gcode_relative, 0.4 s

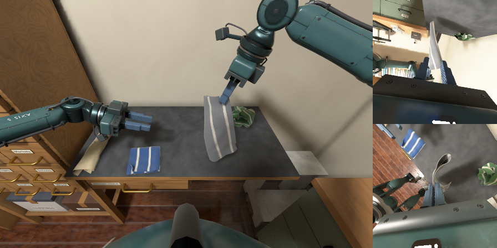R 477 -106 1150, 9 29 -95, 89 -45 -5, 4. L 473 125 1057, 3 -96 -28, 100 3 2, 30. Base. Head 0 42. Camera 113 0 1380, 74 0 -67, 0 -100 0

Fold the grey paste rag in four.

T1 G91 G1 X2.9 Y4.3 Z10.9 A-2.3 B-0.1 C14.8 S5.1
T2 G91 G1 X3.4 Y-0.8 Z6.1 A-3.3 B0.5 C-1.1 S30.1
